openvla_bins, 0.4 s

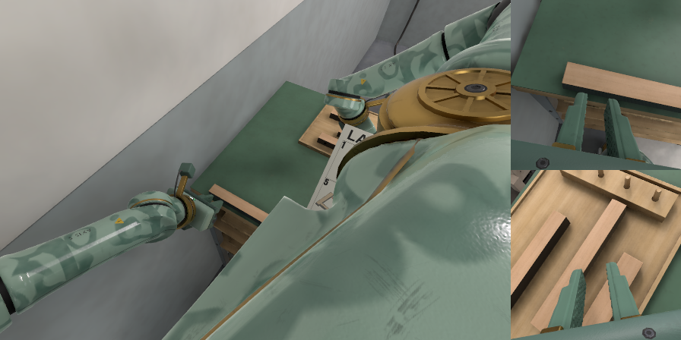R 320 -89 713, 58 39 71, 16 80 -57, 23. L -105 80 633, 36 -1 93, 84 43 -32, 20. Base. Head -52 54. Camera 604, 0 -58 -81

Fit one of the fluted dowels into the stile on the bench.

171 134 118 125 203 173 54 128 128 128 128 128 128 47 128 128 128 128 128
